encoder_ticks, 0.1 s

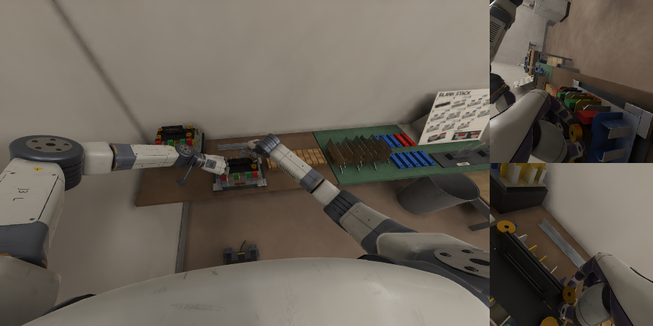R joints 33 19 -42 82 19 -61 26, 628 -108 104, 3 0 -100, 97 23 2, 13, tips 15 28 124, 15 67 126, 7 44 69, -9 40 61, -21 39 55. L joints 79 28 -122 77 -17 22 41, 572 43 102, 48 -26 -84, 45 89 -2, 13, tips 15 -26 124, 15 -65 126, 7 -44 71, -10 -40 63, -21 -40 57. Torso joints 892. Base. Head -7 53. Camera 122 -9 745, 59 -7 -80, -12 -99 0
2425,2269,1565,2984,2266,1354,2342,13,15,28,124,15,67,126,7,44,69,-9,40,61,-21,39,55,2946,2364,654,2923,1851,2298,2510,13,15,-26,124,15,-65,126,7,-44,71,-10,-40,63,-21,-40,57,892,0,0,2048,1970,2654

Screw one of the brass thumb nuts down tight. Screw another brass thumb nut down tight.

2488,2323,1515,2919,2564,1440,1992,16,15,25,124,15,68,125,7,44,69,-9,40,61,-20,40,54,2981,2354,588,3057,1929,1962,2648,18,16,-23,124,15,-67,126,7,-44,71,-10,-40,63,-21,-40,57,892,0,0,2048,1970,2654
